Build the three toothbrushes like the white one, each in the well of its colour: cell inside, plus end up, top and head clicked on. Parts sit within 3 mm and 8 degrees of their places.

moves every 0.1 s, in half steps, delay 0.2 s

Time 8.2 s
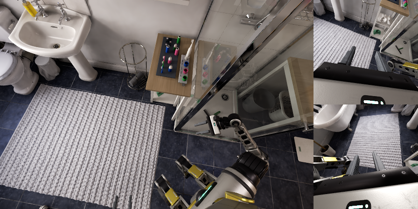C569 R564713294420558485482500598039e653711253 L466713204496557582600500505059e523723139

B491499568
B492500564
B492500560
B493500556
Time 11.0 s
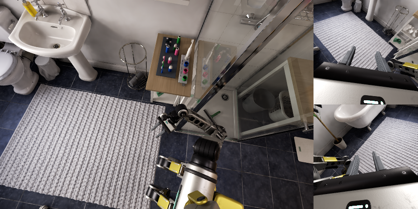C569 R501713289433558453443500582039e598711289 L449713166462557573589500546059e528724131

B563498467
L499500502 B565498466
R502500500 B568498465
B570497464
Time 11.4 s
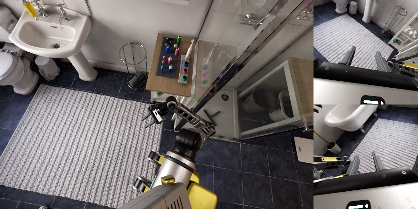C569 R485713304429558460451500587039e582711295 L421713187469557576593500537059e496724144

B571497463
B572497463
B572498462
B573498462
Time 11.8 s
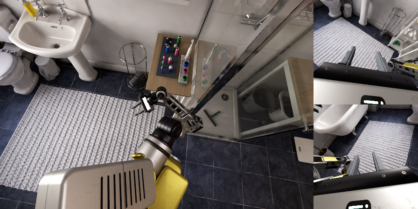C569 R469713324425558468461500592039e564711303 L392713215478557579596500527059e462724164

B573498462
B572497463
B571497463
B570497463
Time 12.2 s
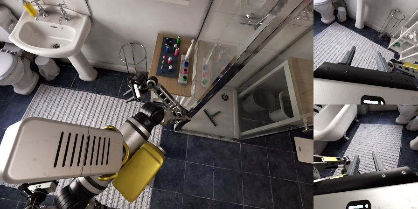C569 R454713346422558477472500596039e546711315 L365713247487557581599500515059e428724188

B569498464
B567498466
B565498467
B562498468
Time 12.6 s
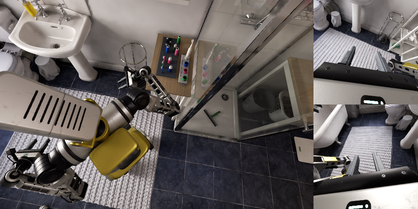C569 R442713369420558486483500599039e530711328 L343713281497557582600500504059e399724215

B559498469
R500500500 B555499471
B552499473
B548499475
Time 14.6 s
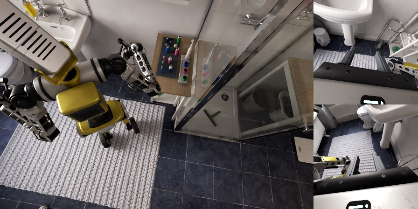C569 R429713424419558509511500599039e501711360 L308713366520557580597500476059e344724288

B510499457
R502500499 B511499451
B512499446
B513500442
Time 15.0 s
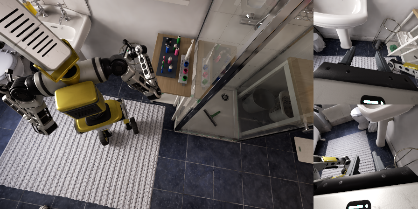C569 R438713424420558518523500597039e502711352 L311713381529557577594500465059e338724299

B514499437
B515499433
L501498502 B516499429
B517499426
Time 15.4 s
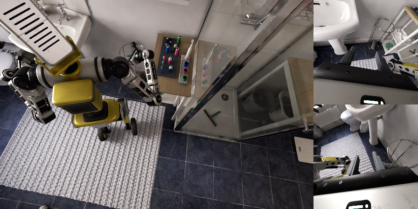C569 R452713423425558532540500592039e502711340 L320713403542557570586500449059e331724317

R500500500 B517499423
B517499421
B518498419
B519498418
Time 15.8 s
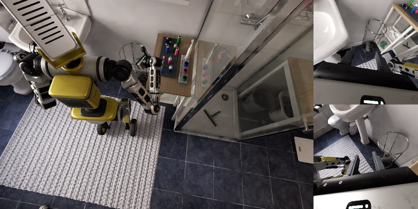C569 R469713417434558548559500580039e499711325 L336713428557557559572500431059e327724342

B519499417
B518499417
B518499417
B519498418
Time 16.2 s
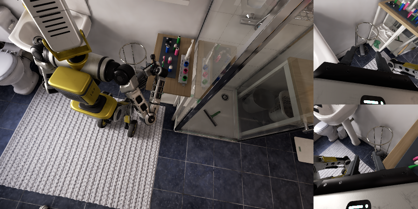C569 R486713407448558563578500563039e492711310 L360713451570557543552500415059e330724369

B519498419
B518499421
B517499423
B516499426
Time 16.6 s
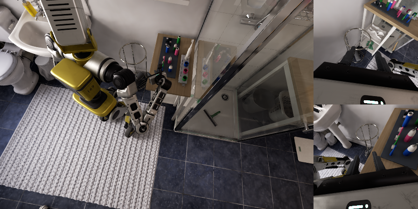C569 R499713392466558574591500541039e481711297 L389713467578557524529500404059e339724396

B516499429
B515499432
B514499436
B513499441
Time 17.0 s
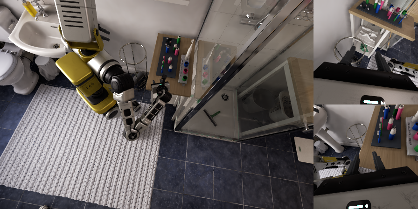C569 R508713376484558580598500519039e469711288 L417713474582557505506500400059e353724417

B512499446
B511500451
B510500456
L498500501 B509500461
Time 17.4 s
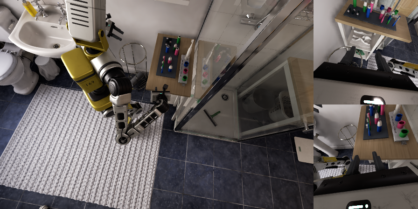C569 R513713362499558582600500501039e457711283 L442713475581557490488500401059e367724431

B507500467
R501500502 B506500474
B505500481
B503500487
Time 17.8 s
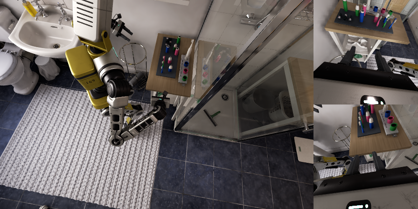C569 R514713353509558581599500488039e449711281 L457713474579557480476500403059e378724439

L498500501 B501500493
hold
hold
hold
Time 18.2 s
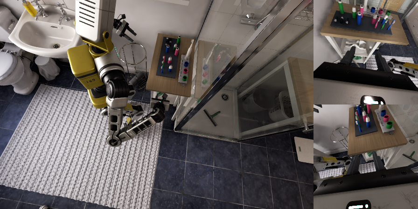C569 R514713350513558581599500484039e447711280 L463713473579557477471500404059e382724441

hold
E491501
E468502
E436504
E408506
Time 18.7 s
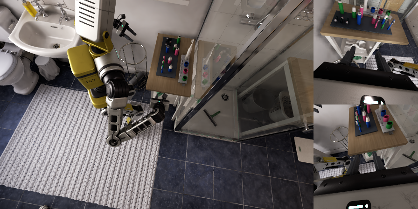C569 R514713350513558581599500484039e447711280 L462713473579557477471500404059e382724441

E396507
E404507
E431505
hold
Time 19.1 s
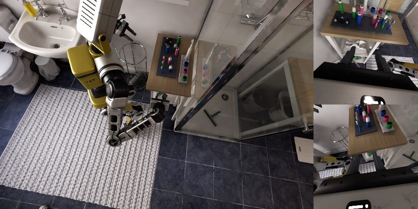C569 R514713350513558581599500484039e447711280 L462713473579557477471500404059e382724441

hold
hold
hold
hold
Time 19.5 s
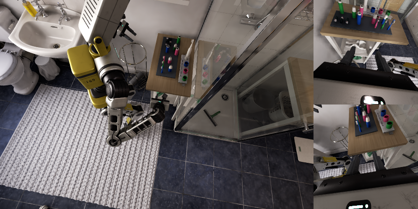C569 R514713350513558581599500484039e447711280 L462713473579557477471500404059e382724441

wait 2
B505500498
B517500494
B528500490
B529500489
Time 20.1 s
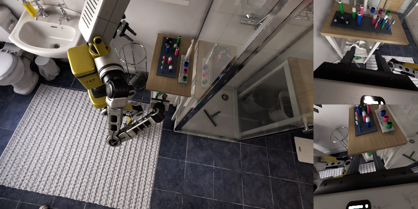C569 R515712350513558581599500484039e447711281 L463712473579557477471501404059e383724441

B519500493
hold
hold
hold
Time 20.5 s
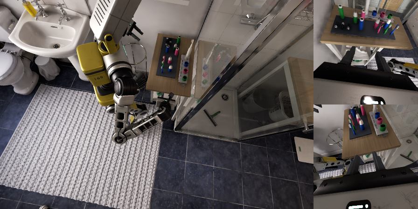C569 R524713352515558580598500481039e455711284 L476713476578558474469500405059e395724447

hold
hold
L504500500
L522502506500498500500
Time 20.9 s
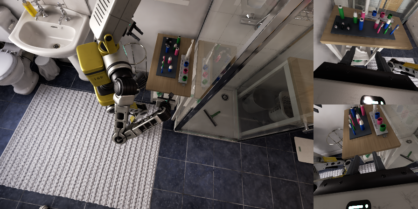C569 R524713352515558580598500481039e454711284 L476713476578557475469500405059e394724446

L546502512500494500497
L574502519499488497500
L596502525500482496497e567516524
L606502528500478496500e578516521
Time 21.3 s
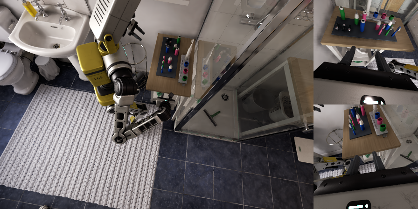C569 R524713352515558580598500481039e454711284 L481713477578557476470500404056e397724449

L606500528499478495497e580512518
L606502528499478495500e580508513
L606502528500478496497e583504508
L605502530500478496500e584502502
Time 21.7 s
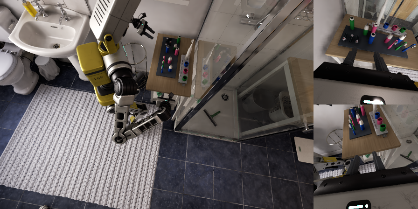C569 R524713352515558580598500481039e454711284 L503713483583555487484500401050e413727454

L605504530500478496496e583498497
L604508527500478496500e580494493
L601512528500478496500e576490488
L586516524500480496500
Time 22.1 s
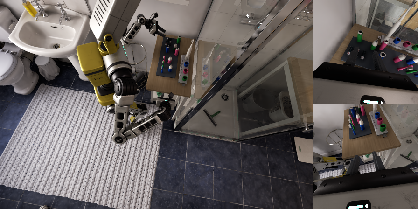C569 R524713352515558580598500481039e454711284 L526714490585552500500500400043e432728456

L564516518500486496500
L538518510499490497500
L519516506501494498497
L508510502
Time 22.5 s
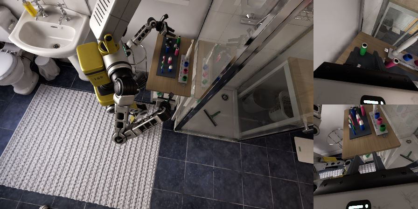C569 R524713352515558580598500481039e454711284 L545717495586549512514500401043e445725454

L502504501500498500500
hold
hold
hold
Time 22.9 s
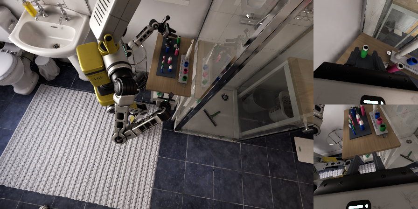C569 R524713352515558580598500481039e454711284 L548719496586549515517500401040e446725453

L520520502
L539540504
L543542506
L535536506
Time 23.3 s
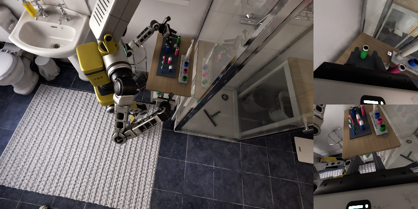C569 R524713352515558580598500481039e454711284 L551722496586549515517500401040e447725453

L528526504
L520518502
L511510501
L506506501
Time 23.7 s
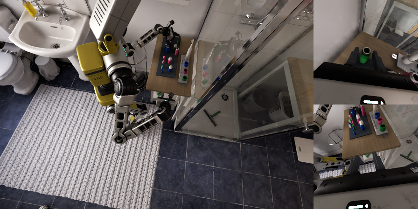C569 R524713352515558580598500481039e454711284 L558730497586549515517500401040e451723453

hold
hold
L498500499500500500460
hold
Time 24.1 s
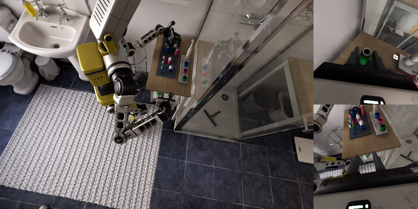C569 R524713352515558580598500481039e454711284 L559731497586549515517500401040e452723453

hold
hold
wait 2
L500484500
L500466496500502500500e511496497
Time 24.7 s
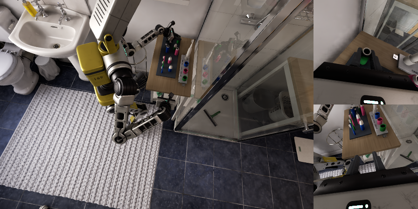C569 R524713352515558580598500481039e454711284 L559731497586549515517500401025e452723453

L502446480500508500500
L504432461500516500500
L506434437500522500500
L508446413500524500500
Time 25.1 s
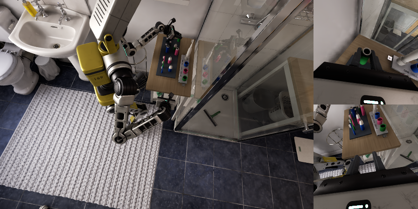C569 R524713352515558580598500481039e454711284 L559722494587549511513500401026e454722453

L510462398500526500500e513500477
L510474390500526500500
L509486388500526500500
L508494389500526500500
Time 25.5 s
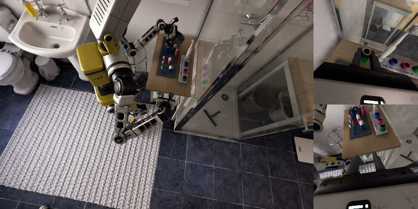C569 R524713352515558580598500481039e454711284 L561711475587549495494500400025e457721452

L509500388498526499500e507502467
L509506388499526502500e507502463
L508510389499526502500e507500467
L508512389500526500500e503500474
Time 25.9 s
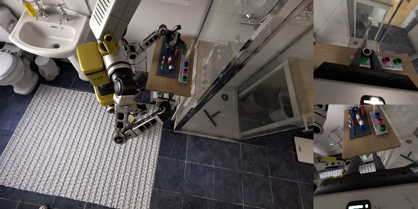C569 R524713352515558580598500481039e454711284 L563710449585549478475500403025e458722446

L508514389500526500500e502498497
L507518391500526500500
L505522395498526499500
L505522395498526499500e511494497
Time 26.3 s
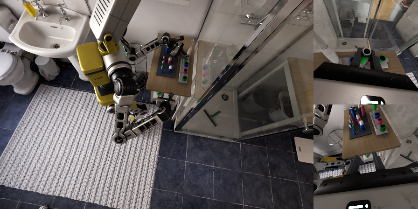C569 R524713352515558580598500481039e454711284 L565713425578549462457500410025e459722441

L505522411500522500500e513494505
L503522435500516500500
L501516457500510500500
L502510476500506500500
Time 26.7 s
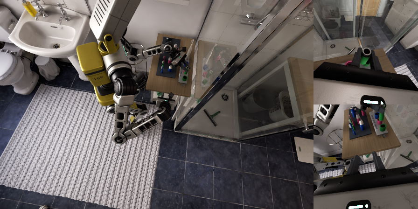C569 R524713352515558580598500481039e454711284 L566718404571549449441500419025e461721440

L501506489
hold
hold
hold
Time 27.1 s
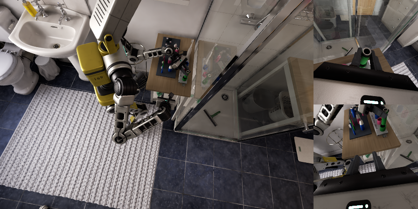C569 R524713352515558580598500481039e454711284 L566720399569549446438500421025e462720438

hold
L499524502
L499544502
L499544502
L500530500
L500520500
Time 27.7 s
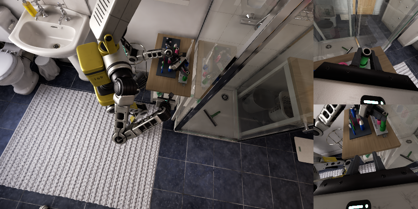C569 R524713352515558580598500481039e454711284 L566725399569549446438500421025e461721438

L500512500
hold
hold
L500502500500500500516
